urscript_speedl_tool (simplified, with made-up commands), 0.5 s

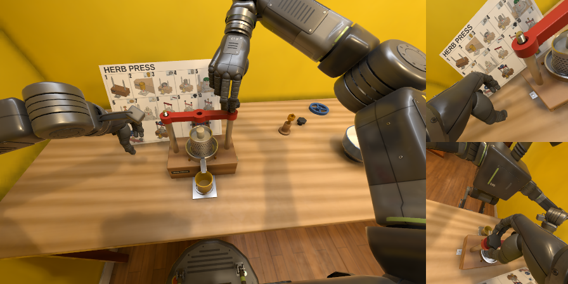R 50 222 330, 0 100 -1, -34 -1 -94, 34, tips 15 22 125, 24 71 126, 6 70 126, -10 40 66, -21 39 60. L -233 344 295, -1 100 0, 8 0 -100, 52, tips 15 -13 125, 24 -80 126, 7 -80 125, -10 -40 66, -22 -40 60. Base. Head -5 45. Camera 487, 0 76 65, 100 -1 0

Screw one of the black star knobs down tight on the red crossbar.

right: speedl(in_tool([-0.001, -0.001, 0.001, -0.01, 0.01, 0.94]), a=5)
right: rq_move(217)
right: set_thumb([0.005, 0.041, -0.013])
right: set_index([-0.003, -0.019, -0.006])
right: set_middle([-0.002, -0.019, -0.009])
right: set_ring([0.000, 0.000, -0.004])
right: set_little([0.000, 0.001, -0.005])
left: speedl(in_tool([0.000, 0.000, 0.001, 0.00, 0.00, 0.00]), a=5)
left: rq_move(118)
left: set_thumb([0.000, 0.000, 0.000])
left: set_index([0.000, 0.000, 0.000])
left: set_middle([0.000, 0.000, 0.000])
left: set_ring([0.000, 0.000, 0.000])
left: set_little([0.000, 0.000, 0.000])
set_base([0.000, 0.000, 0.000])
set_head([0.00, 0.00])
